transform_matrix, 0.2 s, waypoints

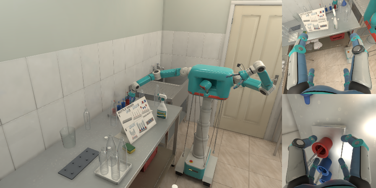R 321 -819 77, 5 -37 -93, 71 67 -23, 82, tips 0 -48 123, 48 0 123, 0 48 123, -48 0 123. L 456 226 534, 7 -74 -67, -86 -39 34, 126, tips 0 73 123, 73 0 123, 0 -73 123, -73 0 123. Base. Camera 2112 279 1041, -82 -43 -39, -47 88 1
right matrix: -0.707 0.705 0.048 0.321 0.644 0.671 -0.368 -0.819 -0.292 -0.229 -0.929 0.077; gripper: 0.082; thumb: 0.000 -0.048 0.123; index: 0.048 0.000 0.123; middle: 0.000 0.048 0.123; ring: -0.048 0.000 0.123
left matrix: 0.513 -0.855 0.073 0.456 -0.545 -0.390 -0.742 0.226 0.663 0.341 -0.667 0.534; gripper: 0.126; thumb: 0.000 0.073 0.123; index: 0.073 0.000 0.123; middle: 0.000 -0.073 0.123; ring: -0.073 0.000 0.123
base: 0.000 0.000 0.000

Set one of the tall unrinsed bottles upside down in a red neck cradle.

right matrix: -0.707 0.705 0.048 0.321 0.645 0.671 -0.366 -0.810 -0.291 -0.228 -0.929 0.111; middle: 0.000 0.047 0.124
left matrix: 0.513 -0.855 0.073 0.456 -0.545 -0.390 -0.742 0.226 0.663 0.341 -0.666 0.534
base: 0.000 0.000 -0.001
